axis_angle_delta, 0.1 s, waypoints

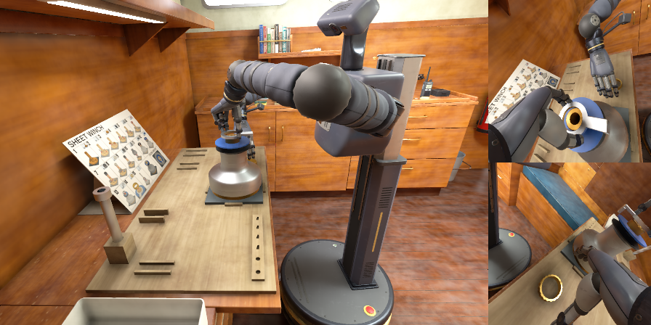R 396 -138 82, -1 1 -100, -14 99 1, 96, tips 15 -28 114, 22 122 113, 4 122 115, -12 122 111, -29 119 91. L 460 53 239, -5 -3 -100, -55 83 0, 66, tips 15 -6 125, 23 -87 126, 6 -87 125, -10 -43 56, -22 -42 51. Base. Camera 454 867 510, -4 -90 -43, -100 6 -4

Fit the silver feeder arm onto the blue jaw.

right position: -0.1 0.0 0.0; rotation: -0.52 -0.49 -0.70 0.3; thumb: 0.0 0.0 0.0; middle: 0.0 0.0 0.0; ring: 0.0 0.0 0.0; little: 0.0 0.0 -0.1
left position: -0.1 -0.1 -0.2; rotation: 0.84 0.11 -0.53 0.1; gripper: 5.2; thumb: 0.2 -3.5 -0.6; index: -0.2 1.9 -0.2; middle: 0.0 1.8 -0.3; ring: 0.0 0.0 0.0; little: 0.1 0.1 0.1
base: 0.0 0.0 0.0
